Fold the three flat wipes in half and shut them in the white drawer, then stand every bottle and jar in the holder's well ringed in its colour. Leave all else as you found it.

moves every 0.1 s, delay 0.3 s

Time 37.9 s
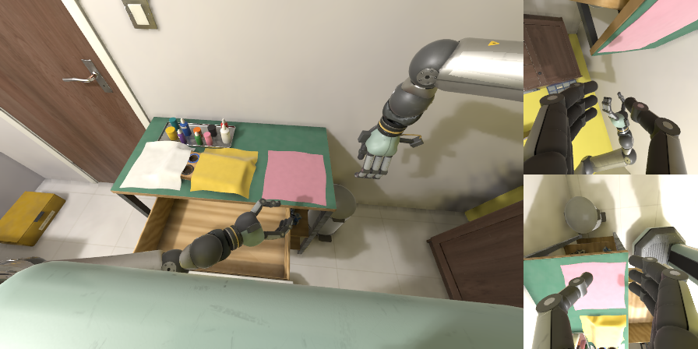C556 R577621345500600500491500400053t500464645i523534646m500534646r477534646e619527290 L513641310583528549461467586040t500530645i523472647m500472647r477472647e378610263 E505556

L508504508496510509500e508483537
L504505511496508510500e508481536
L500504514497506511500e508479535
L495505516498504512500e508477533
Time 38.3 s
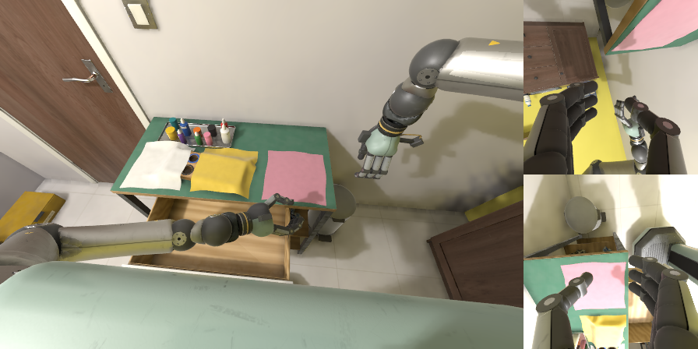C556 R577621344500600500491500400053t500464645i523534646m500534646r477534646e619527289 L522642313587538530481471594040t500530645i523472647m500472647r477472647e382604283 E505556

L492504519499503513500e508476531
L489502521499501513500e508474529
L486500524500499513500e508473527
L484499525500498513500e507473524
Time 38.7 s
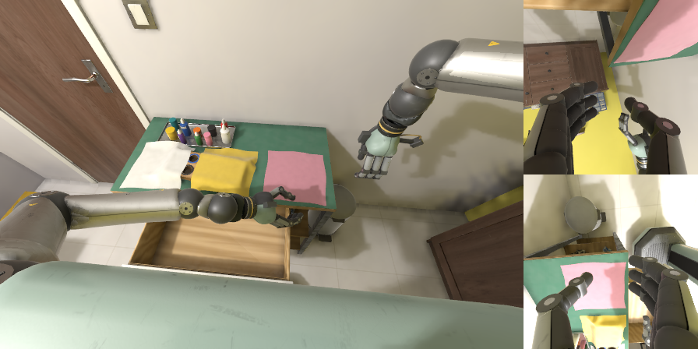C556 R577622344500600500491500400053t500464645i523534646m500534646r477534646e619527289 L521645320581554521493473596040t500530645i523472647m500472647r477472647e386594297 E505556

L483497525501498512500e507473521
L481495527502497512500e507473519
L481493526502495511500e507475516
L481492525502495510500e507476514
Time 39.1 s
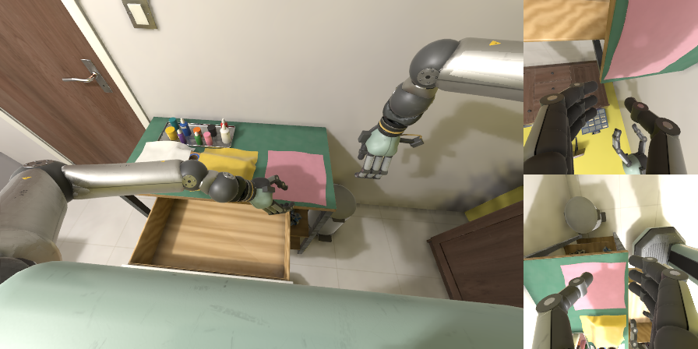C556 R577621344500600500491500400053t500464645i523534646m500534646r477534646e619527289 L515645329571567522496472596040t500530645i523472647m500472647r477472647e388585305 E505556

L482491523503495509500e506478512
L483490521503495509500e506480511
L484490519502495507500e504482508
L487491516502496506500e504485507
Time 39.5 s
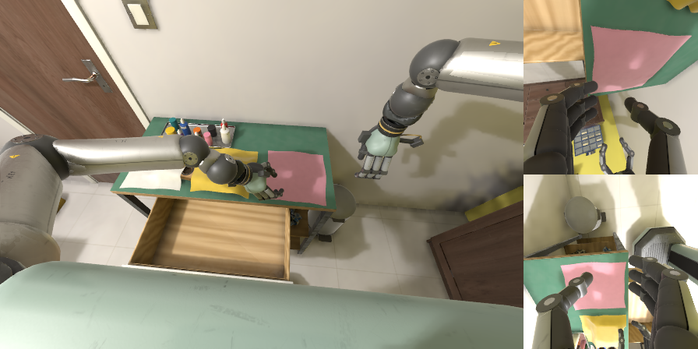C556 R577621344500600500491500400053t500464645i523534646m500534646r477534646e619527289 L505643343556577529495468594040t500530645i523472647m500472647r477472647e390572313 E505556

L489492512502497505500e504487506
L491493509502497504500
L493495506
L497496503501499501500
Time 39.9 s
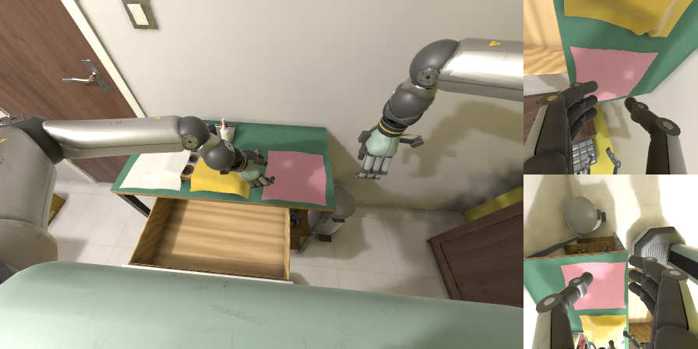C556 R577621344500600500491500400053t500464645i523534646m500534646r477534646e619527289 L499639351546581536492464593040t500530645i523472647m500472647r477472647e391565316 E505556

L499498501
hold
hold
R499500500 L500500500
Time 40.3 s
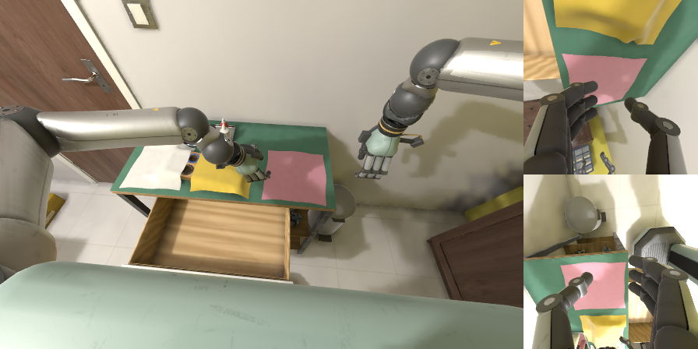C556 R577621344500600500491500400053t500464645i523534646m500534646r477534646e619527289 L497637354542582538491462592040t500530645i523472647m500472647r477472647e392563316 E505556

R494505504t500502500i500499500m500499500r500499500 L502502503498501503500
R489512508t500505500i500497500m500497500r500497500 L505505506495501506500
R485517512t500500501i500500501m500500501r500500501 L508507510493502508500
R482519515t500505500i500497500m500497500r500497500 L510508513492503510500
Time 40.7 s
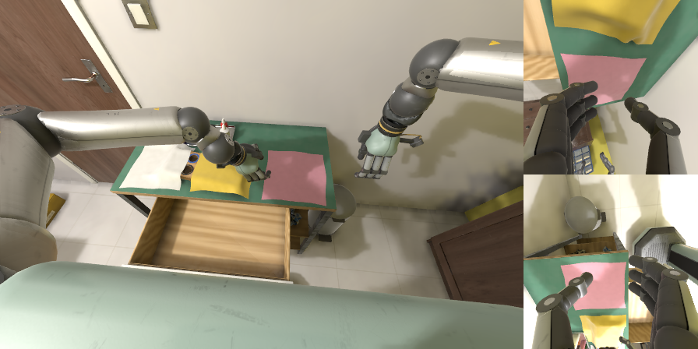C556 R576622345500600500491500400053t500464645i523534646m500534646r477534646e619527289 L497637354542583538492462592040t500530645i523472647m500472647r477472647e392563316 E505556

R480521517t500501500i500499500m500499500r500499500 L511508514492503511500
R479522517t500503499i500498499m500498499r500498499 L511509514492503512500
R478523516501501500500t500507498i500496499m500496499r500496499 L512510514491503512500
R478524516t500501500i500497500m500497500r500497500 L512511514491503511500
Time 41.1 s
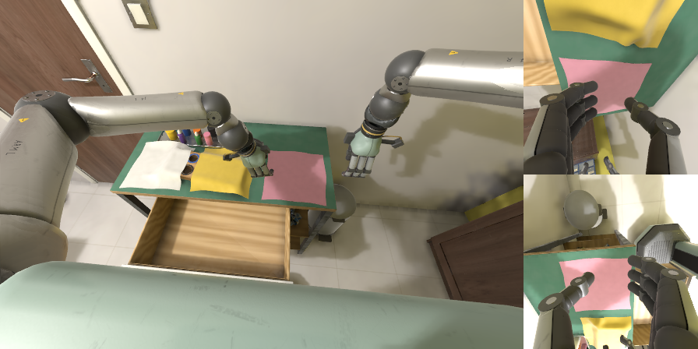C556 R569630351500600500491500400048t500467645i523533647m500533647r477533647e613531296 L500641359532591527499472596040t500530645i523472647m500472647r477472647e403561323 E505556

R481523515t500502500i500499500m500499500r500499500 L510511514492502511500
R483522514t500499501i500500501m500500501r500500501 L509511512493502510500
R486521510 L508510508495502508500
R490519507t500505499i500497500m500497500r500497500e484512510 L506511506496501506500
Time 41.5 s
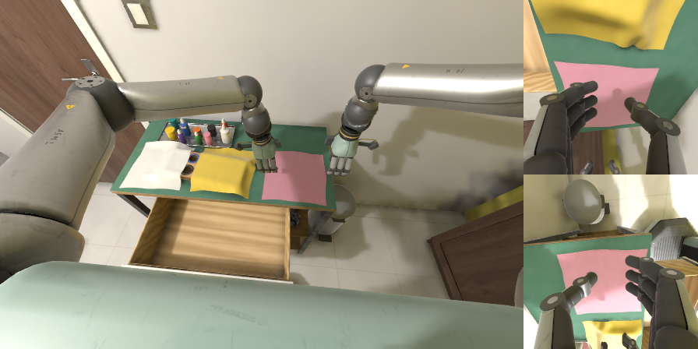C556 R559641359500600500490500401041t500470644i523529646m500529646r477529646e601539307 L505646365514598511508487599040t500530645i523472647m500472647r477472647e428558330 E505556

R493517504t500500501i500499500m500499500r500499500e486509508 L504512504497500504500
R494516503t500504499i500497499m500497499r500497499 L502513502498500503500e523501499
R496516501t500498501i500499500m500499500r500499500 L501514501498500503500e522500498
R497515502 L501514502498500502500e520501497
